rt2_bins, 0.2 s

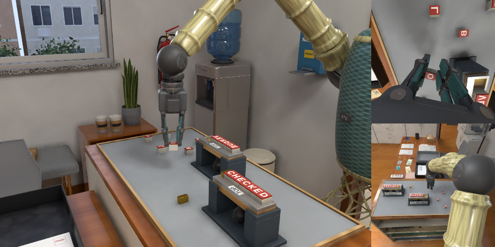R 776 49 106, 1 0 -100, -100 2 -1, 25. Camera 837 962 445, -10 -95 -31, -99 11 -1

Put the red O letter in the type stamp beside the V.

0 93 124 148 128 127 159 255
